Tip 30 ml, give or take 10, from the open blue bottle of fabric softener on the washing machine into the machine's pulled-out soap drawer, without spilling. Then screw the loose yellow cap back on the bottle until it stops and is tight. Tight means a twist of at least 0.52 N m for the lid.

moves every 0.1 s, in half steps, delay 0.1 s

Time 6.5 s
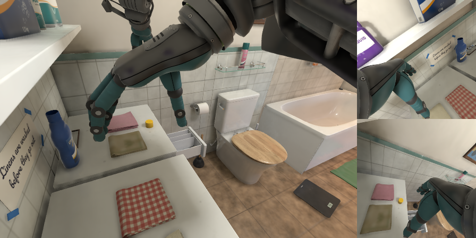C532 R468534408488599501508500600096t515488623i521606624m504606625r487607622e507447454 L494533298489599506596509525096t515512623i521394624m504394625r487393622e572519230

hold
R500504500 L500504500
R500514500e500514500 L500514500e500514500
R500526500e501528501 L500528500e500528500
R500540500e500540500 L500540500e500540500
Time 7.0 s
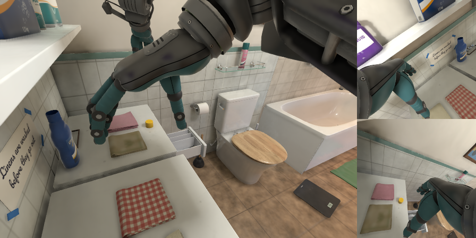C532 R468536408488599501507500600096t515488623i521606624m504606625r487607622e507448454 L494535298489599506596509525096t515512623i521394624m504394625r487393622e572520230

R500548500e497544497 L500548500e503544500
R500552500e497544497 L500552500e503546500
R500548500e499544499 L500548500e503546500
R500542500e500544500 L500542500e500544500
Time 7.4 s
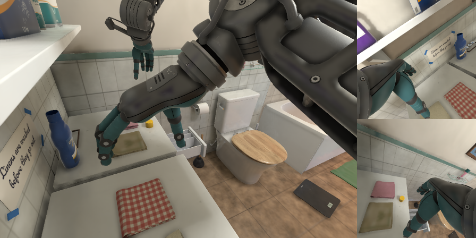C532 R468546408488599501507500600096t515488623i521606624m504606625r487607622e507457454 L494545298489599506596509525096t515512623i521394624m504394625r487393622e572529230

R500544500e500544500 L500544500e500544500
R500546500e500544500 L500544500e500544500
R500544500e500544500 L500544500e500544500
R500540500e501542501 L500540500e500542500
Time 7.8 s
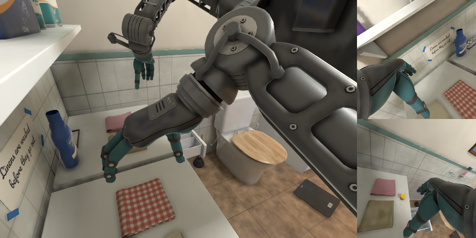C532 R468556408488599501507500600096t515488623i521606624m504606625r487607622e507466454 L494554298489599506596509525096t515512623i521394624m504394625r487393622e572539230

R500542500e500542500 L500542500e500542500
R500542500e500542500 L500542500e500542500
R500542500e500542500 L500542500e500542500
R500540500e501542501 L500540500e500540500
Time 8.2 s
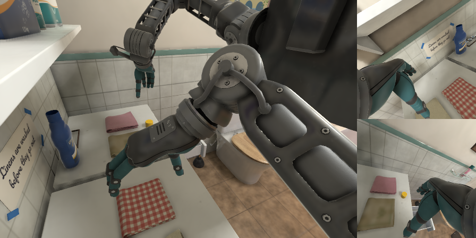C532 R468564408488599501508500600096t515488623i521606624m504606625r487607622e507475454 L494563298489599506596509525096t515512623i521394624m504394625r487393622e572548230

R500536500e503540503 L500536500e497538500
R500526500e507538504 L500526500e494534500
R500512500 L500512500
hold
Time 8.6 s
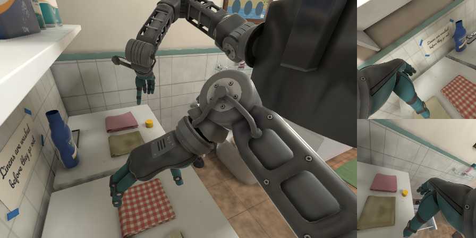C532 R469571408488599501508500600096t515488623i521606624m504606625r487607622e508484454 L494570298489599506596509525096t515512623i521394624m504394625r487393622e572557230

hold
hold
hold
hold
B500498495
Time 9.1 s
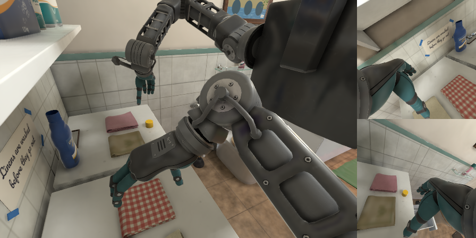C532 R468571408488599501508500600096t515488623i521606624m504606625r487607622e507484454 L494570298489599506596509525096t515512623i521394624m504394625r487393622e572556230

B500493486
B500486473
B500479461
B501473450
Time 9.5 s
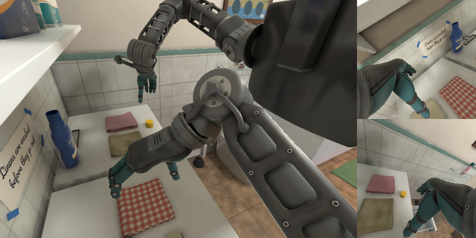C532 R470571418488599502513500599096t515488623i521606624m504606625r487607622e513484465 L490570306489599506598509519096t515512623i521394624m504394625r487393622e561556236

B502468440
R499500501 B504464432
B506461426
B508459422
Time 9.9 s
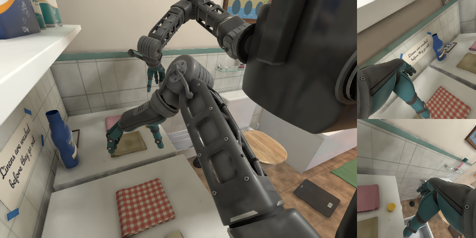C532 R477571447488599503528500596096t515488623i521606624m504606625r487607622e524484484 L479570334490599508599509504096t515512623i521394624m504394625r487393622e541556251

B511458420
B514459420
B516461422
B517464426
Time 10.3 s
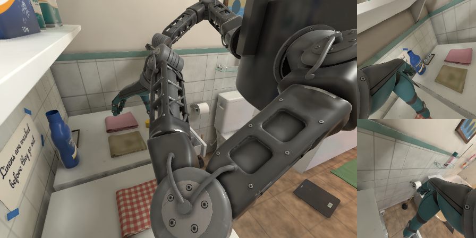C532 R493571491489599506552500586096t515488623i521606624m504606625r487607622e552484518 L467570381493599510597509479096t515512623i521394624m504394625r487393622e502556290

B517467431
B516472439
B515478448
B513484459
